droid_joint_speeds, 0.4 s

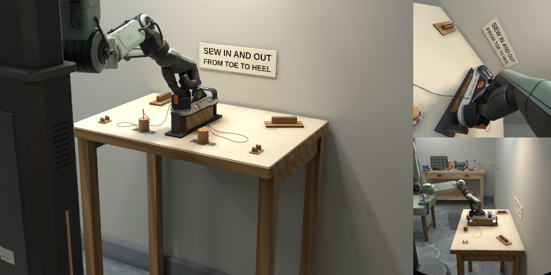R joints -18 -4 101 -32 -68 19, 532 34 903, -2 -36 -93, 100 -7 1, 0, tips 19 48 149, 22 66 151, 8 52 86, -13 48 77. Torso joints 817. Base. Camera -889 -977 1380, 79 52 -33, 55 -83 1

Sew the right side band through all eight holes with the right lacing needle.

[0.01, -0.03, -0.01, -0.05, 0.08, -0.19, 1.00, 0.000, 0.000, 0.000, 0.000, 0.000, 0.000, 0.000, 0.000, 0.000, 0.000, 0.000, 0.000, 0.000, 0.000, 0.000, 0.000]
